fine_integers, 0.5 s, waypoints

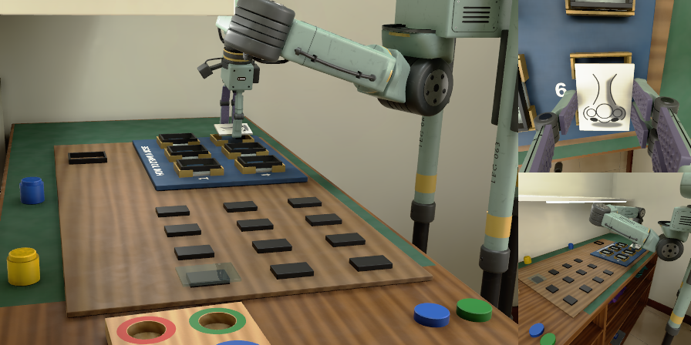R 494 -312 864, 0 -19 -98, -1 -98 19, 55. Base. Camera 899 1250 1209, -28 -92 -27, -96 28 2
49446,-31223,86409,29534,-156,17,5497,0,0,0

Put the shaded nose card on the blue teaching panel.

49761,-31252,85516,29522,-159,31,4946,-13,-3,0
